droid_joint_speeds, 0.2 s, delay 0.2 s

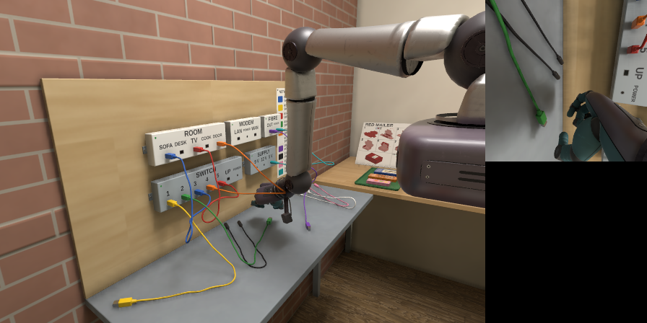R joints 13 82 -7 90 5 -49 -54, 598 -218 875, 28 -68 -67, 92 38 0, 18, tips 17 24 106, 17 69 108, 6 44 74, -10 40 66, -22 39 60. Torso joints 907. Base. Camera 80 568 1278, 61 -76 -24, -79 -62 -4

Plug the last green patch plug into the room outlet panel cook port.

[0.00, 0.18, 0.01, -0.17, 0.05, 0.01, 0.00, 0.82, 0.000, 0.000, 0.000, 0.000, 0.000, 0.000, 0.000, 0.000, 0.000, 0.000, 0.000, 0.000, 0.000, 0.000, 0.000, 0.000, 0.000, 0.000, 0.00]
